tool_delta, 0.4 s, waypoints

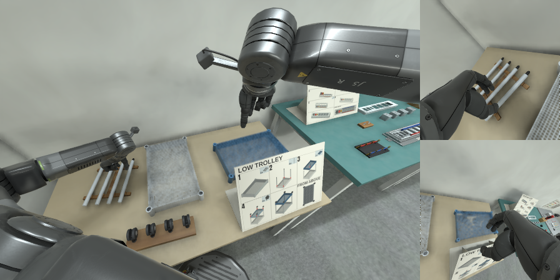R 101 258 347, 0 100 0, 33 0 95, 44, tips 15 17 124, 24 77 125, 6 76 125, -10 40 66, -21 39 60. L -412 586 403, 0 100 0, 98 0 -18, 31, tips 15 -24 124, 24 -70 126, 6 -70 125, -10 -40 66, -21 -39 60. Base. Head 19 45. Camera 725, 0 71 70, 100 0 0

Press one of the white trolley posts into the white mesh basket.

R500500500500500500500t500500500i500500500m500500500r500500500l500500500 L486480561500500467501t500500500i500500500m500500500r500500500l501500500 B500500500
